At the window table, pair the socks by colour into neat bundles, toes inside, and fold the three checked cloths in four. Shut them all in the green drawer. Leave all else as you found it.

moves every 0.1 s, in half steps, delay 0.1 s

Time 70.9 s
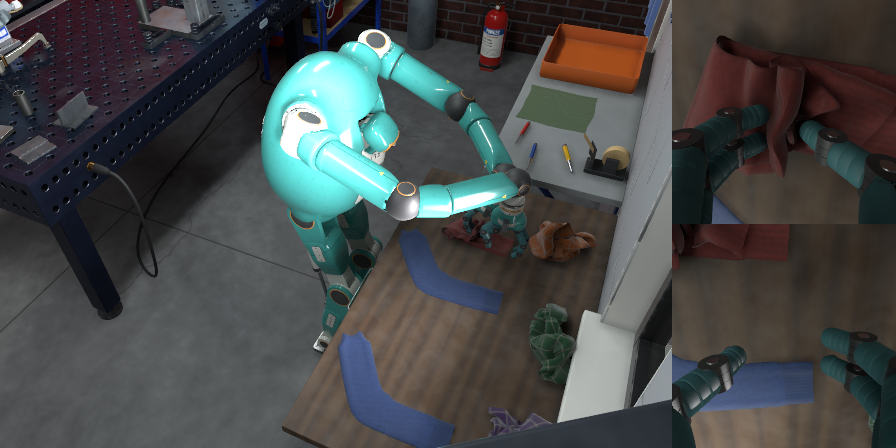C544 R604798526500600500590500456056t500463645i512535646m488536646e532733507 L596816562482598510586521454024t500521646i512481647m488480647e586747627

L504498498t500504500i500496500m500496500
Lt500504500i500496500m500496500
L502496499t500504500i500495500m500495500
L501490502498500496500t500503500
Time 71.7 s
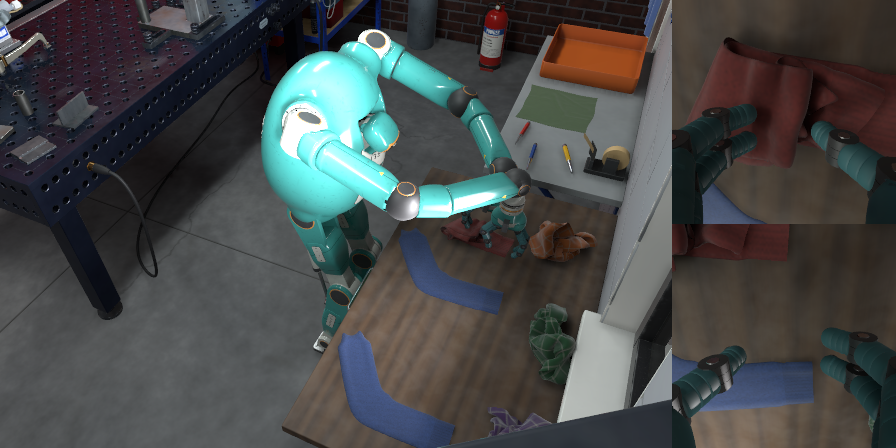C544 R604798526500600500590500456056t500463645i512535646m488536646e532733507 L596812563487599507587515453042t500530646i512471647m488471647e589746631

L494472510494500492500i500497500
L496480506495500494500
L499490503
hold
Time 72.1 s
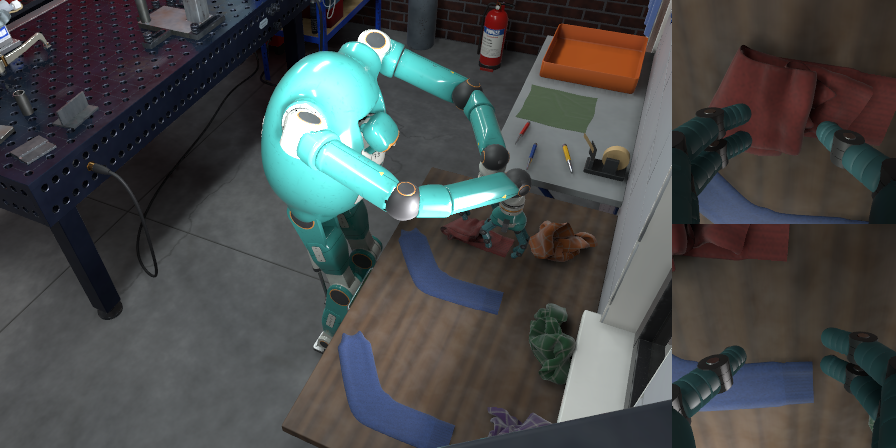C544 R604798526500600500590500456056t500463645i512535646m488536646e532733507 L595805564494600503588507453049t500534645i512468647m488468647e592744637

hold
hold
R504500509 L497496512
R508502516500502500500 L494494525499504498500
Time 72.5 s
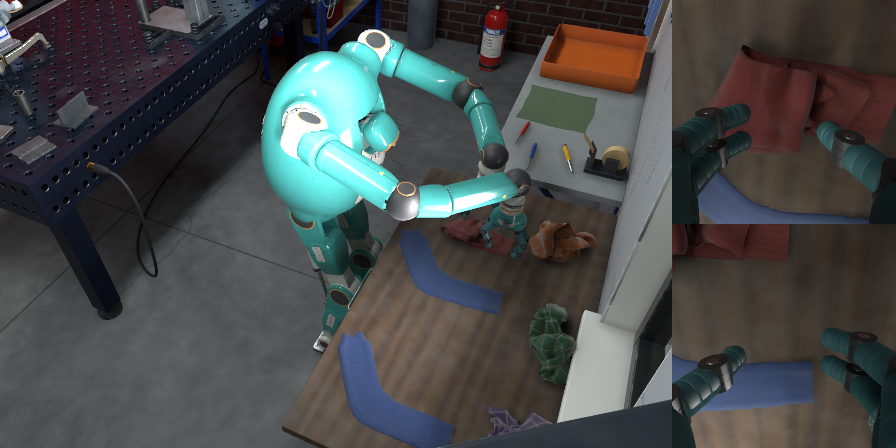C544 R604798526500600500590500456056t500463645i512535646m488536646e532733507 L595805565494600503588507453049t500534645i512467647m488468647e592744637

R510504526 L492492539499506498500e513508540
R514506533 L491490551499508498500
R515506537 L490488553499510498500
R515506535500502500500 L488488554499510498500
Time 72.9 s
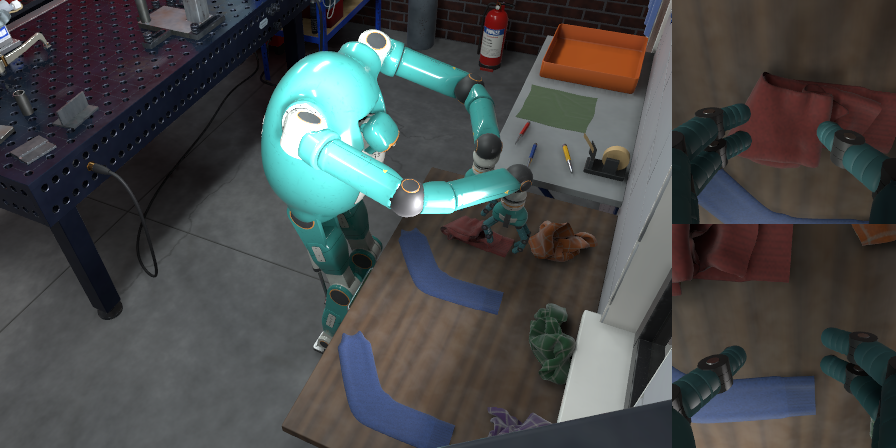C544 R606799532500600500590500456056t500463645i512535646m488536646e535734510 L593803574496600502585505448049t500534645i512467647m488468647e595744646

R515506535 L488486554499510498500
R515506537 L490486553499508498500
R517504536499502498500 L490488553499508498500
R515506537 L488488554499510498500
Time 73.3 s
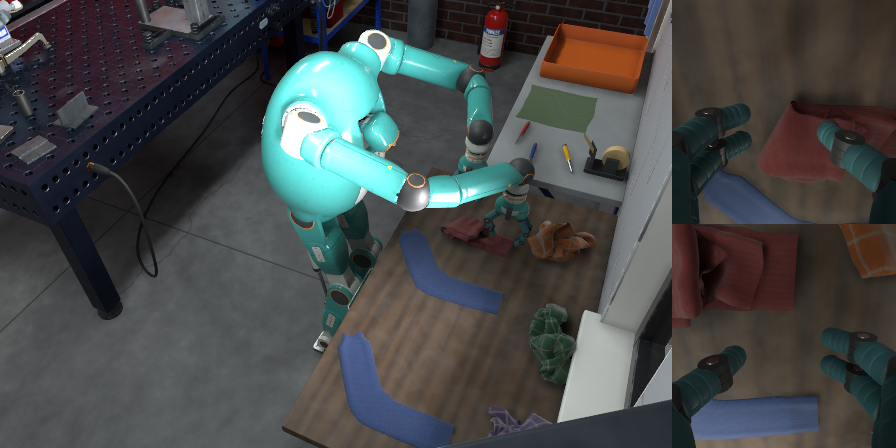C544 R610801540500600500589500455056t500463645i512535646m488536646e539735516 L590800586498600501582502443049t500534645i512467647m488468647e598744657

R515506535500502500500 L488488554499510498500
R514506533 L490488553499508498500
R511504528 L492490544499508498500
R508502521 L494494529
